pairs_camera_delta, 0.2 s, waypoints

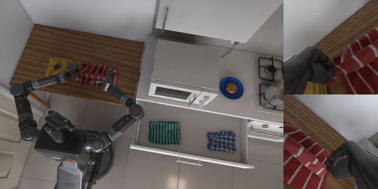R -269 -143 1679, -8 15 99, 9 -98 16, 0, tips 12 38 124, 23 49 125, 5 55 126, -10 43 56, -22 42 51. L -525 -188 1680, 4 17 98, -24 96 -16, 0, tips 15 -39 124, 21 -53 126, 3 -52 126, -13 -47 122, -28 -49 109. Base. Camera 2441, 5 -34 -94

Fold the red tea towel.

R: position x=+7 y=-22 z=-16 rotation rx=+3.8 ry=+0.3 rz=+0.1 thumb thumb_x=+8 thumb_y=+38 thumb_z=-20 index index_x=-5 index_y=-17 index_z=-9 middle middle_x=+0 middle_y=-19 middle_z=-11 ring ring_x=+0 ring_y=+0 ring_z=+0 little little_x=+0 little_y=+0 little_z=+0 | L: position x=+7 y=-22 z=-15 rotation rx=+3.7 ry=+1.0 rz=-0.2 thumb thumb_x=+6 thumb_y=-36 thumb_z=-20 index index_x=-1 index_y=+22 index_z=-11 middle middle_x=+2 middle_y=+11 middle_z=-7 ring ring_x=+0 ring_y=+0 ring_z=+0 little little_x=+0 little_y=+0 little_z=+0 | base forward=+0 left=+0 turn_left=+0.0
